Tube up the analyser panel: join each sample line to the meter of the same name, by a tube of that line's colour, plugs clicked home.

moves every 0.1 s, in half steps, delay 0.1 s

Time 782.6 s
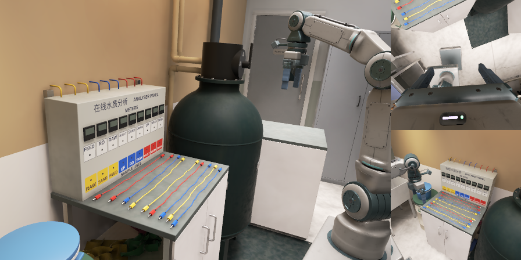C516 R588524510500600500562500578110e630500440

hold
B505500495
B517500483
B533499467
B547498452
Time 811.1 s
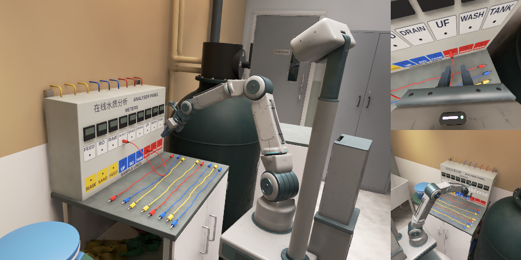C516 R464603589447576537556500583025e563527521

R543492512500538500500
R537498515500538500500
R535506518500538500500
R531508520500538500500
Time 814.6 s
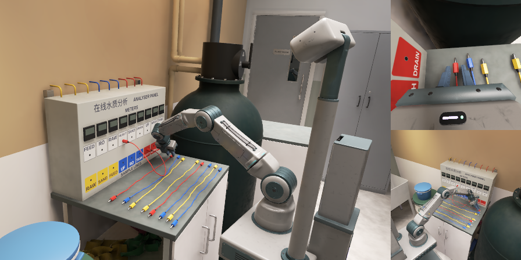C516 R470645620523577560593500464025e516565530

R503512506
hold
hold
R500498500500500500475
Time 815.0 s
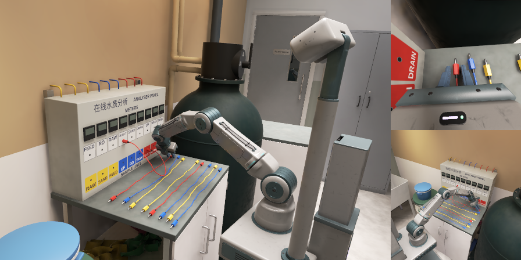C516 R470647621523577560593500464025e516566531

hold
hold
R500500500
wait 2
R508480497
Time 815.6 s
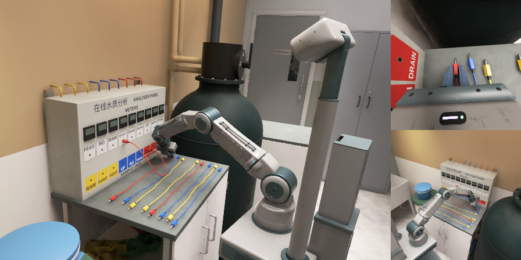C516 R470647621523577560593500464014e516566531

R519460491500498500500
R543448480500488500500
R565452467500478500500
R580458460499470499500
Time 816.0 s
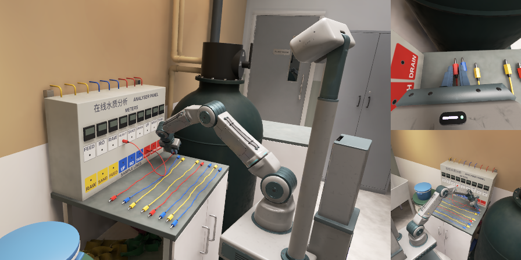C516 R476639619520576561595500469014e520558528

R583466454499466499500
R577474457497464500500
R568476459497462500500
R552478464494462500500
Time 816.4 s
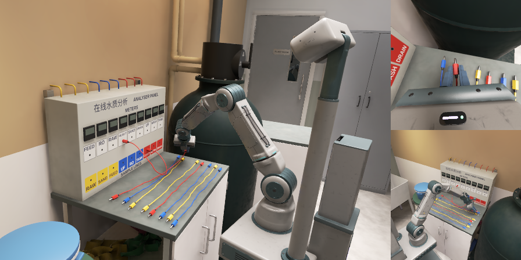C516 R494631609501577564600500498014e539535516

R538478467494462500500
R524478473493464499500
R512480478493462499500
R495482485491462498500
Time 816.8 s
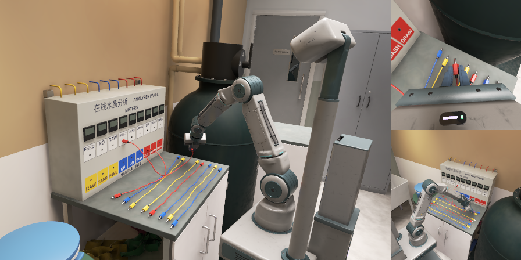C516 R500627603485580559597500525014e553527514

R481484488493462496500
R470486491494462497500
R464490494496462499500
R460492499497462500500
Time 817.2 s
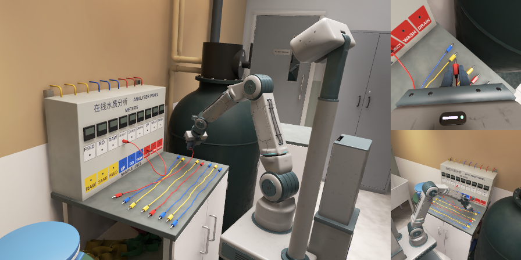C516 R495624601472582549587500550014e562526519

R456496501499462499500
R453498503501460501500
R452500505503460503500
R449504508504462504500
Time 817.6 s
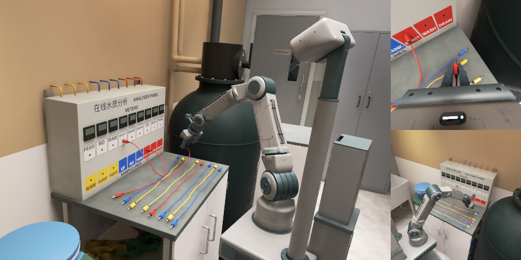C516 R485623602459582540570500572014e567530529

R447506508503462506500
R441508511505462507500
R437510516505464510500e520556578
R422518520503470508500
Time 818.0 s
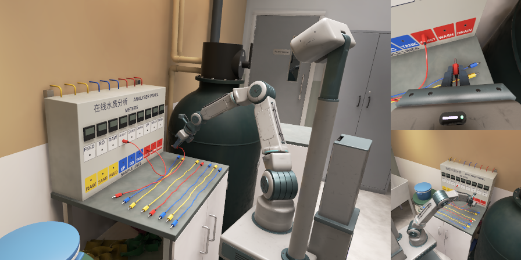C516 R473625604446579530548500588014e571538543

R418522528503476506500
R428522526
R448516518501496501500
R472508510
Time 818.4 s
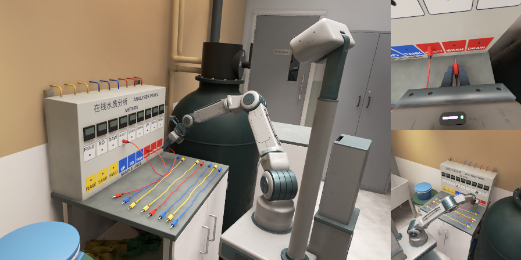C516 R459629609441577525539500592014e565550553

R487504505501500501500
hold
R499500501
hold
hold
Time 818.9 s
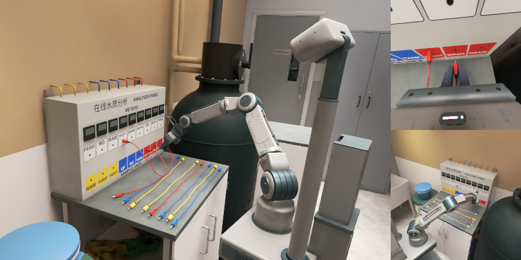C516 R457629610440576525539500592014e563551554

hold
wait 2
R486498506
R474498514
R467500516
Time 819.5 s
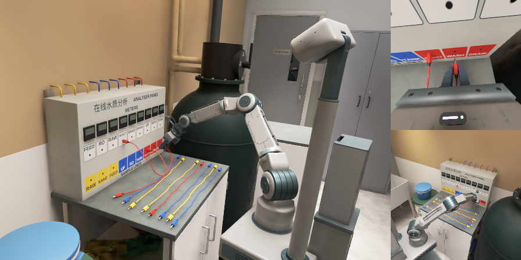C516 R454629611441576525539500592014e561553555

R468500514
R472500510500500503500
R473498508
R468498508502498504500
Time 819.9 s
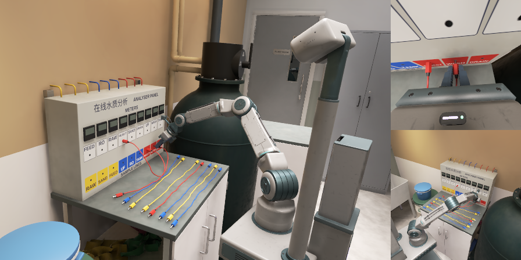C516 R450629613440577524539501592014e557557556

R462496509503498506500
R459496509
R458496508505500510500
R463496504
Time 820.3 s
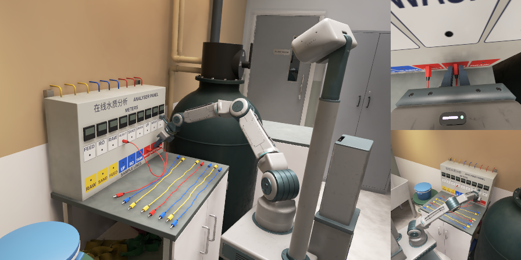C516 R448630614441577524538500592014e555559557

R466496504
R476496502503500508500
R487498502503500506500
R494498500502500504500
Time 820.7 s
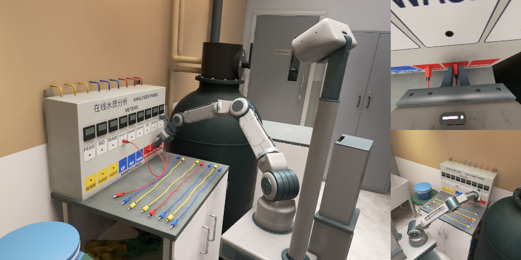C516 R448630614441577524538500592014e555558556

R500498500500500503500
R503498500
hold
R501498501501500501500
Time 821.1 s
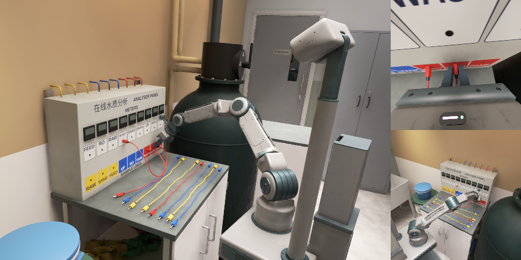C516 R448630614441577525538500592014e556557556

hold
hold
R504498501500500500511
hold
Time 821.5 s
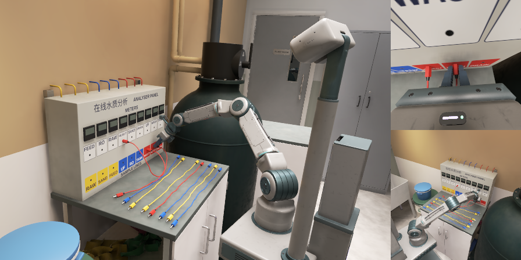C516 R448630614441577525538500592019e556557556

R503498500
R499500499
hold
R508488494
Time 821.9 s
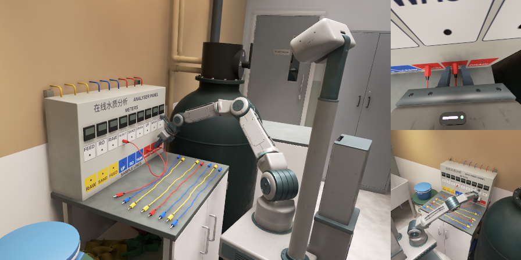C516 R448629614441577525539500592025e556557556

R521472489
R539448481500498500500
R553432478500494500500
R563422473500490500500e576456483
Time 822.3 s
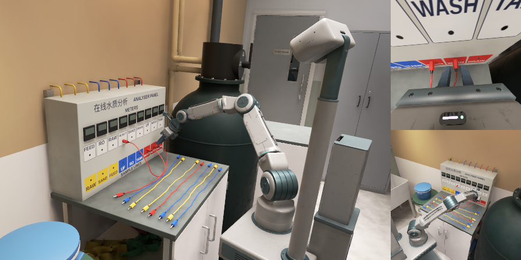C516 R456620611440576524537500593025e564550553

R564420469500488500500
R561422461499484499500
R553424445499480499500
R536442425499474499500
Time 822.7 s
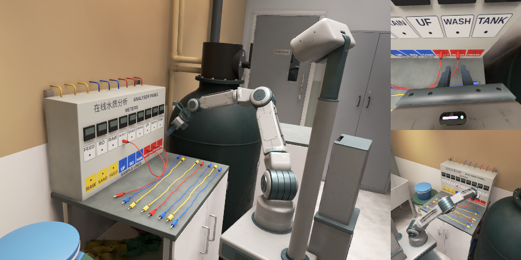C516 R468603603438577518527500596025e579541547

R517464404499470501500
R497488391499468501500
R482504389499468499500
R475512388499468499500
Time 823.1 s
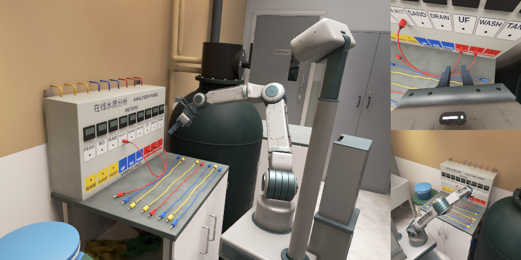C516 R470599584436576506508500600025e586538544

R472516388500468500500
R474514389500468500500e496506507
R474514389499468499500
R474516392497470500500
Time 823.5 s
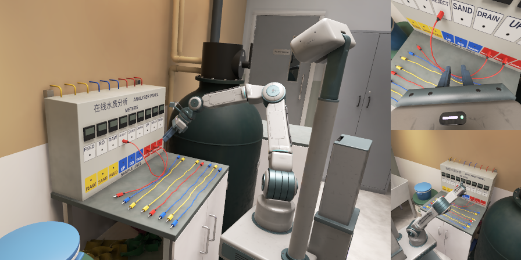C516 R464602561436577491486500599025e585537543

R474516389499470501500
R474516389500470500500
R473516391500468500500
R468522395500470500500
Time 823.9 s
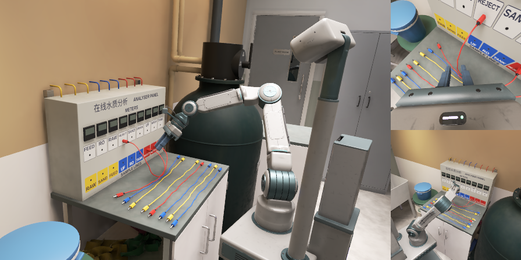C516 R459605538440577477465500594025e581539544

R464530400500470500500
R456542408500472500500
R451554420500474500500
R445564436497476500500
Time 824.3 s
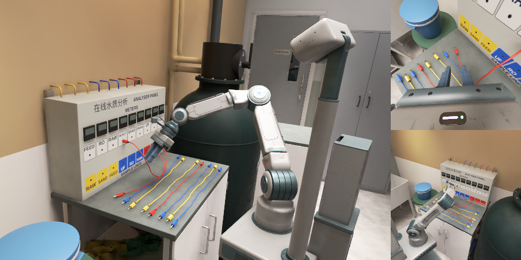C516 R449614516447577464444500583025e565544548

R442570447499478501500
R439576463500482500500
R441576473500486500500
R450566484500490500500
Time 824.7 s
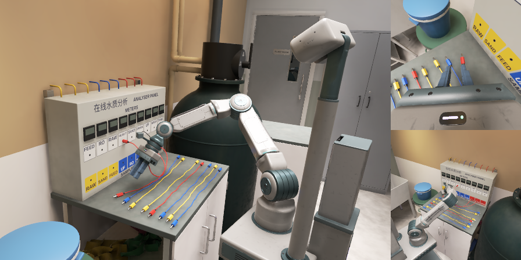C516 R438628507452577457434500575025e551553551

R464550492500494500500
R479528497501496501500
R490514499
hold
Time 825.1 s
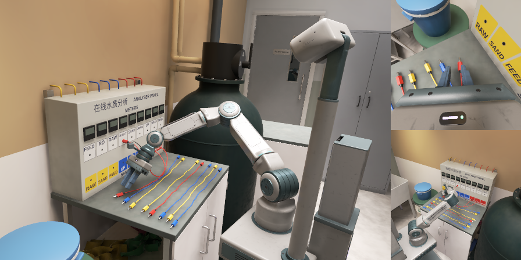C516 R431637506454577455430500572025e540563552

R500500500
hold
hold
R500500500
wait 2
R490514502
R482530502
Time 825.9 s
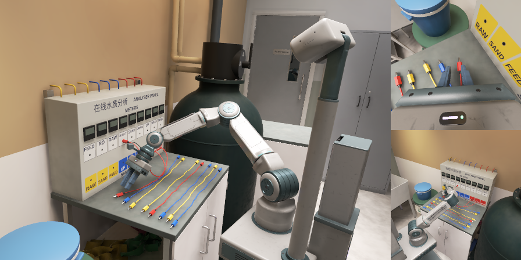C516 R431638506454577455430500572025e539564552

R480536501
R483528498e482528505
R488522495e485524505
R491520495e489514500
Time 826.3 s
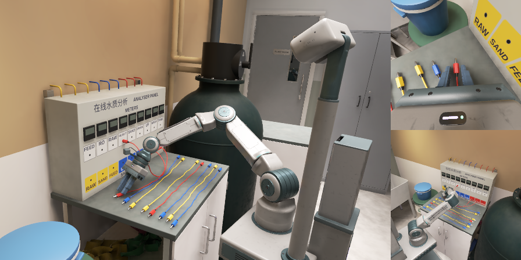C516 R427645505454577455430500572025e535569553

R496512496e493504499
Re497502500
hold
R500500500500500500475
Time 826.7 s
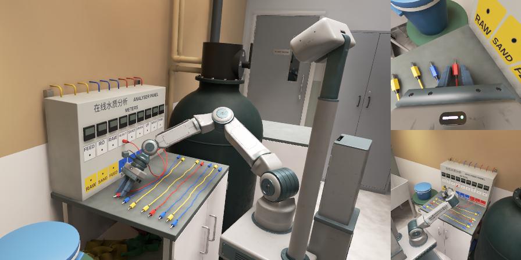C516 R427647505454577455430500572025e534570553

hold
hold
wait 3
R510478498
R517456499500502500500
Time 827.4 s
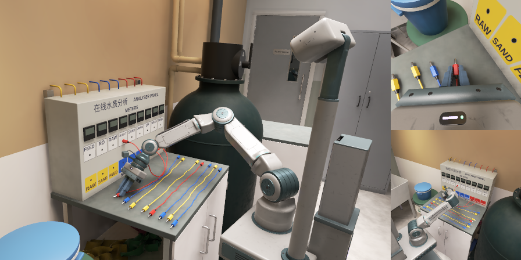C516 R427646505454577455430500572014e535569553

R530434514501510499500
R540424534501518496500
R549418550501524496500
R552420559503530494500
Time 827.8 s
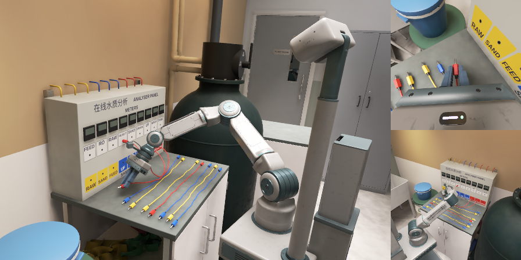C516 R432634508452577459436500576014e542559551

R550424564504532496500
R550426567504532496500
R549432574503530494500
R546436580501532496500
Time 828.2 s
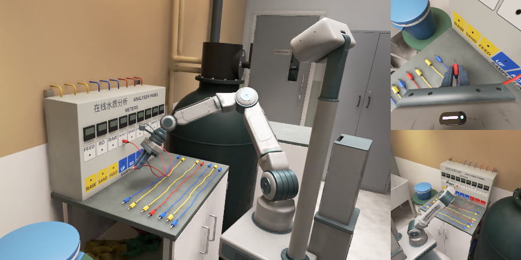C516 R444616523446580474456500590014e562541543

R543444586500532497500
R544450592500532497500
R541458597501532499500
R537466602500534500500
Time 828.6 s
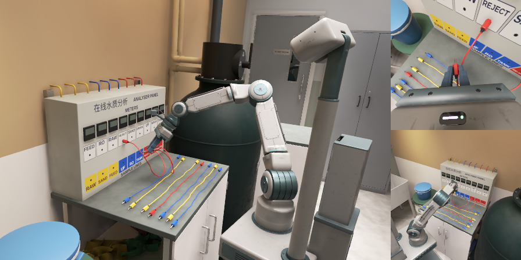C516 R453605541443581487478501598014e572534537

R534474607501532501500
R532482610500532503500
R529488613500530503500
R528494612502530504500
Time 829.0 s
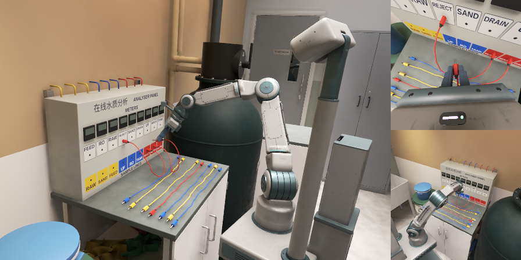C516 R460599564441580500501501600014e577532536

R526496614502530504500e506512517
R525496612502530504500e504514520
R523496614502530504500
R515498611502528504500
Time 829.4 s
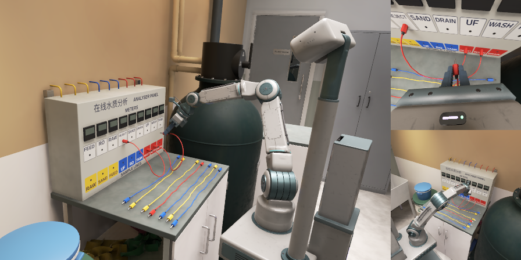C516 R466599588440579513522501597014e578535540

R490506600502524504500
R464516587502518504500
R452518559
R455514532
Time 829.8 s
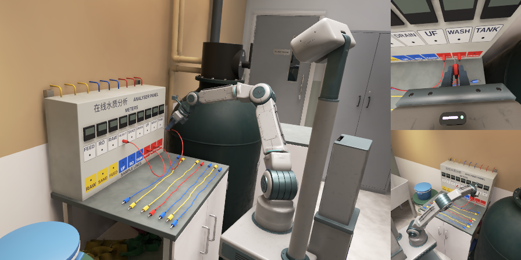C516 R462601607441577523537501593014e569542547

R472508513
R486504503
R496500502
hold
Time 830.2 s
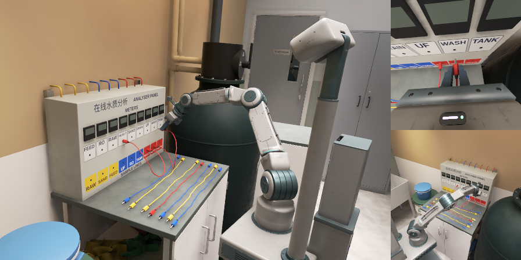C516 R457602610441577523537501593014e566545549

R499500499
hold
hold
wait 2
R485498505500502500500
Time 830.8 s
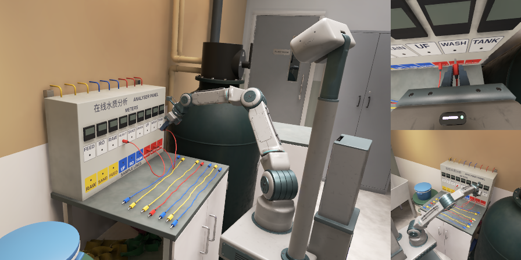C516 R457602610441577523537501593014e565545549

R472496510500504500500
R467498513
R471500514501502501500
R472498513
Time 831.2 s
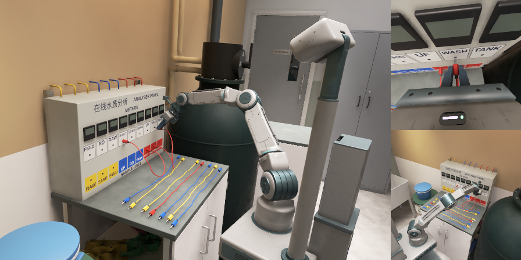C516 R451602613441577524539501592014e560548550

R471498508
R465498509502500504500
R462498509502500507500
R458500510503498508500
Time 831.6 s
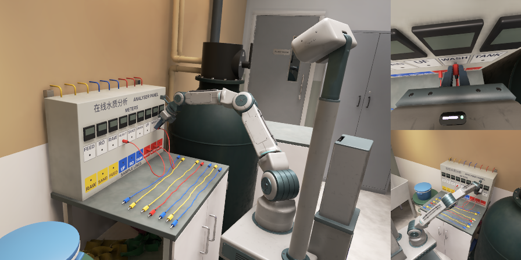C516 R449602613442578524539501592014e556550551

R455500510505498510500
R462498506
hold
R475498504503500508500
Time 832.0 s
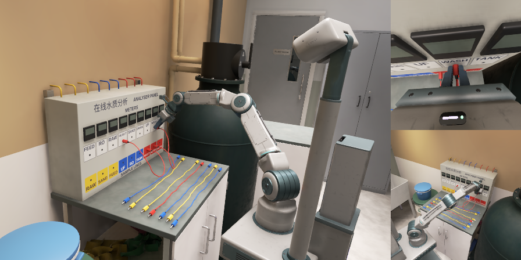C516 R448602614442578524539501592014e554552551

R486500501503500506500
R494500500
R500500500502500504500
R503500500
